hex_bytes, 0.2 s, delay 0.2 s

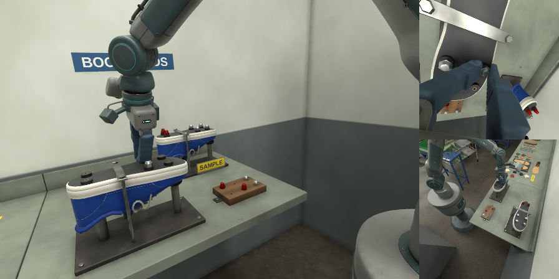R -190 164 532, -17 95 27, -51 -32 80, 15. Camera 353, -2 25 97, 100 7 0

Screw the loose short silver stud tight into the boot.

7F48017FF8077A394DAB0
